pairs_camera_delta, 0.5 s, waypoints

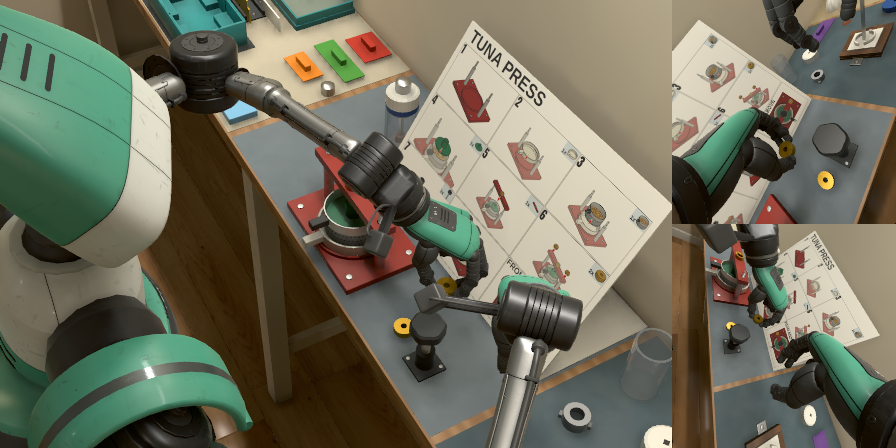R 196 139 1051, 1 68 73, 22 -71 66, 34, tips 15 22 124, 23 71 126, 6 71 125, -10 40 66, -21 39 60. L 146 81 1214, 2 68 74, -99 -8 9, 19, tips 15 -29 124, 24 -63 125, 6 -64 125, -9 -40 58, -21 -40 53. Base. Camera 1041, -1 -68 -74

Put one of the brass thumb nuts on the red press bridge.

R: position x=+0 y=+0 z=+0 grip=-1 thumb thumb_x=+0 thumb_y=-1 thumb_z=+0 middle middle_x=+0 middle_y=+0 middle_z=-1 ring ring_x=+0 ring_y=+1 ring_z=-1 little little_x=+1 little_y=+0 little_z=-1 | L: position x=-25 y=-54 z=-14 rotation rx=-0.8 ry=-38.9 rz=-42.2 grip=-15 thumb thumb_x=+2 thumb_y=-21 thumb_z=-7 index index_x=-2 index_y=+11 index_z=-4 middle middle_x=+0 middle_y=+11 middle_z=-5 ring ring_x=-1 ring_y=-2 ring_z=-2 little little_x=+0 little_y=-1 little_z=-2 | base forward=+0 left=+0 turn_left=+0.0
